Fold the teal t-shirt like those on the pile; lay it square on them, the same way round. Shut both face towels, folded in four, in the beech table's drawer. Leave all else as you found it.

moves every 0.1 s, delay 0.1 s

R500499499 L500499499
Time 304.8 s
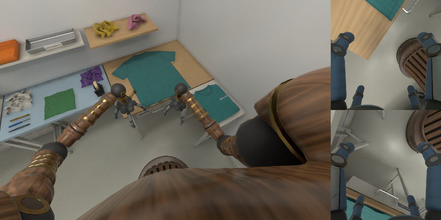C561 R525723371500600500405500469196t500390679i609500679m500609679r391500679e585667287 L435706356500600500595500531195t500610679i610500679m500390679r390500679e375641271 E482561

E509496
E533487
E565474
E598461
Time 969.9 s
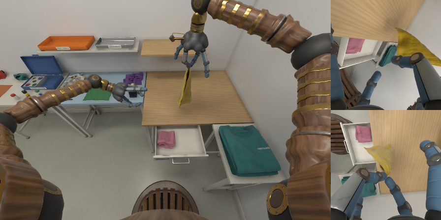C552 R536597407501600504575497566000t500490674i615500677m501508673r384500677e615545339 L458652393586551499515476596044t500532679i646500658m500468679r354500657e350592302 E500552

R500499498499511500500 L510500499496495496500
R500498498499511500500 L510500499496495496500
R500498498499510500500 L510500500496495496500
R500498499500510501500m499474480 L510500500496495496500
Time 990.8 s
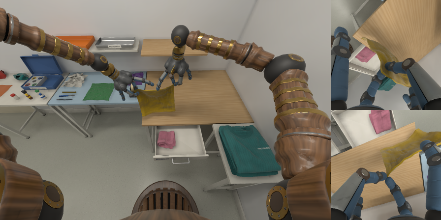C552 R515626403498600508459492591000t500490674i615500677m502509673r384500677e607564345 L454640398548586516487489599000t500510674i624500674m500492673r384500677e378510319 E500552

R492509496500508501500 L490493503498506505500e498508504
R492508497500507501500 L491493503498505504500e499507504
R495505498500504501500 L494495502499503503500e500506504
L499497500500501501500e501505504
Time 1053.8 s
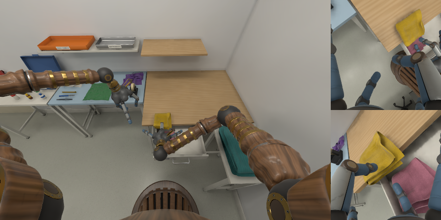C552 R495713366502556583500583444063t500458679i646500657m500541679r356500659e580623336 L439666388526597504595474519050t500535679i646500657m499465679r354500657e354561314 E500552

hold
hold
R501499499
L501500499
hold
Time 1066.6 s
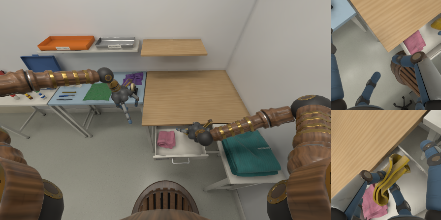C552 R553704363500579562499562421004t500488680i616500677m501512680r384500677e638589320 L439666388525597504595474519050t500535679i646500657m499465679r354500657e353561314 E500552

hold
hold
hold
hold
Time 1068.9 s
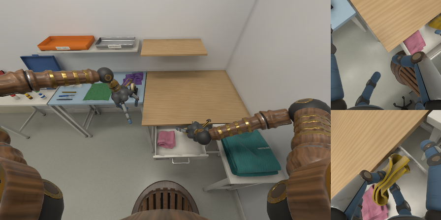C552 R552708366501579562499562421004t500488680i616500677m501512680r384500677e638593319 L439666388525597504595474519050t500535679i646500657m499465679r354500657e353561314 E500552

R500504501e501507496
R500504501e499506498
R500505501499500500500e498503501
R500505501
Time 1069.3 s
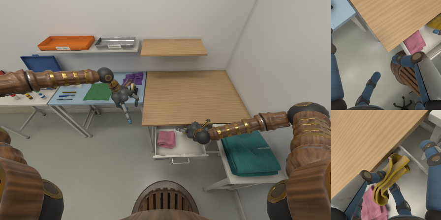C552 R552710367501579561499561421004t500488680i616500677m501512680r384500677e638596318 L439666388525597504595474519050t500535679i646500657m499465679r354500657e353561314 E500552

R500504501499500500500
R500504500499500500500
R500504500499500500500
R501505500498500500500
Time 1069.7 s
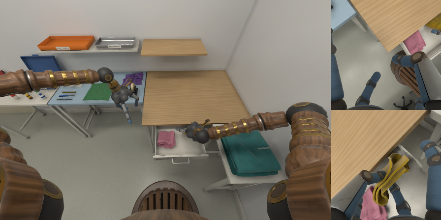C552 R552712368501581559499559419004t500488680i616500677m501512680r384500677e637597318 L439666388525597504595474519050t500535679i646500657m499465679r354500657e353561314 E500552

R501505500
R500505500499500500500
R500505499498500500500
R500504499498500500500
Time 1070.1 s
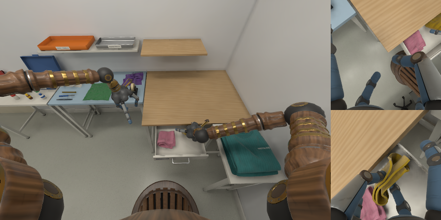C552 R552715368501582557499557418004t500488680i616500677m501512680r384500677e636597319 L439666388525597504595474519050t500535679i646500657m499465679r354500657e353561314 E500552

R500504499498500500500
R500504498497500500500
R501504497497500500500
R501504497497500500500
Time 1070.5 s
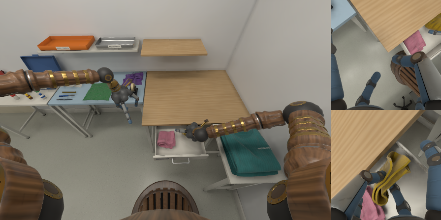C552 R552717368501584554499554416004t500488680i616500677m501512680r384500677e635597320 L439666388525597504595474519050t500535679i646500657m499465679r354500657e353561314 E500552

R501504496497500500500
R500504496497500500500
R500504496
R501504496498500500500
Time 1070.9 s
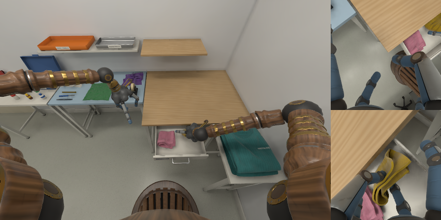C552 R552719366501586551499551414004t500489680i616500677m501512680r384500677e635597320 L439666388525597504595474519050t500535679i646500657m499465679r354500657e353561314 E500552

R501504495497500500500
hold
R500500498
hold
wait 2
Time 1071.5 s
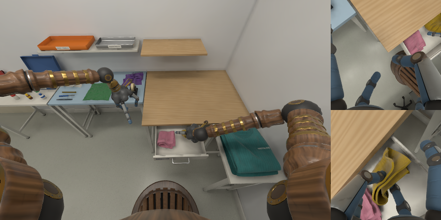C552 R552721365501588548499548413004t500489680i616500677m501512680r384500677e634597321 L439666388525597504595474519050t500535679i646500657m499465679r354500657e353561314 E500552

hold
hold
R499500499
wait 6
R501500499499500500500
R501502497498500500500
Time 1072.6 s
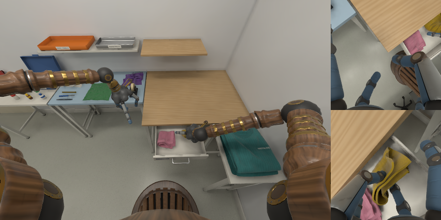C552 R552721365501588548499548412004t500489680i616500677m501512680r384500677e634597321 L439666388525597504595474519050t500535679i646500657m499465679r354500657e353561314 E500552

R501503496497499500500
R501503496496499500500e499499501
R501503496496500500500e502501498
R501503495496500501500e501502498
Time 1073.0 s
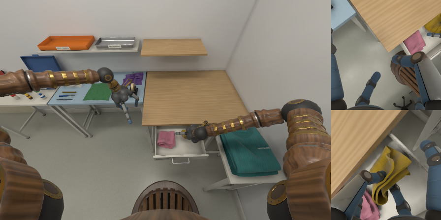C552 R552723364501590544500544410004t500489679i616500677m501512680r384500677e634596321 L439666388525597504595474519050t500535679i646500657m499465679r354500657e354561314 E500552

R501503495495500500500e500501500
R501503496495500500500e499500501
R500503496495500500500e498501501
R500503496495500500500e497499503
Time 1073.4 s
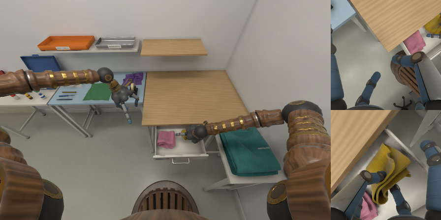C552 R553725362500593538499538407004t500489679i616500677m501513680r384500677e635597320 L439666388525597504595474519050t500535679i646500657m499465679r354500657e353561314 E500552

R500503495495500500500e496497505
R501503495496500500500e495495507
R501503495496500500500e495495507
R501503495495500500500e497498504
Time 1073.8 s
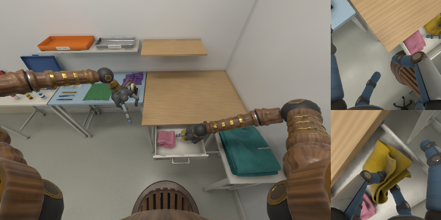C552 R553726360500595531499531405004t500489679i616500677m501513680r384500677e634596321 L439666388525597504595474519050t500535679i646500657m499465679r354500657e353561314 E500552

R500502495495500500500e498500502
R500503495495500500500e498500502
R500503495495500500500e498502501
R500502495494500500500e499504499
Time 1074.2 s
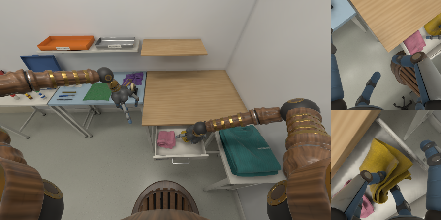C552 R553728358500597524499524403004t500489679i616500677m501513680r384500677e633596322 L439666388525597504595474519050t500535679i646500657m499465679r354500657e353561314 E500552

R500502496494500500500
R501502496495500500500
R501503495495500500500e497500503
R501503495494500500500e498503501
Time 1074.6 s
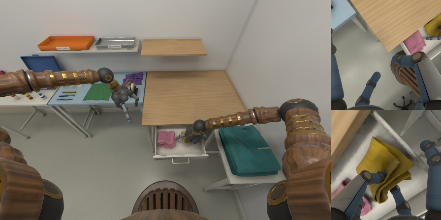C552 R553729356500599516499516401004t500490679i616500677m501513680r384500677e633597322 L439666388525597504595474519050t500535679i646500657m499465679r354500657e353561314 E500552

R501503495494500500500e497504501
R501502495494500500500e498504500
R500502495494500500500t500528480e498506499
R500502496
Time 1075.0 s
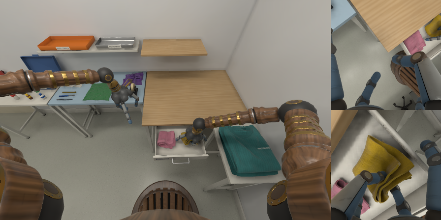C552 R553731354500600507499507400004t500490679i616500677m501513681r384500677e632598322 L439666388525597504595474519050t500535679i646500657m499465679r354500657e353561314 E500552

hold
R500500499
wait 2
R500501499499500500500
R500502499498500500500
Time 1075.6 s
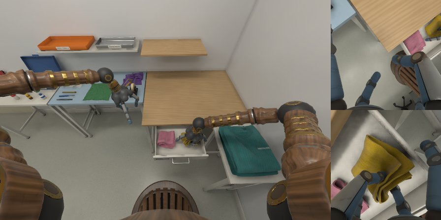C552 R553731353500600505499505400004t500490679i616500677m501513681r384500677e632599322 L439666388525597504595474519050t500535679i646500657m499465679r354500657e353561314 E500552

R500503500497500501500
R500503500497500501500
R500504499497500500500
R500504499
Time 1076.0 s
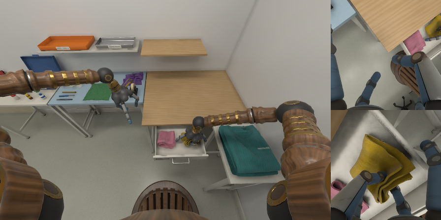C552 R553733353499600501499501400004t500490679i616500677m501514681r384500677e631599322 L439666388525597504595474519050t500535679i646500657m499465679r354500657e353562314 E500552

R500503500499500500500
R500499499500500500500
R500499499501500500500
hold
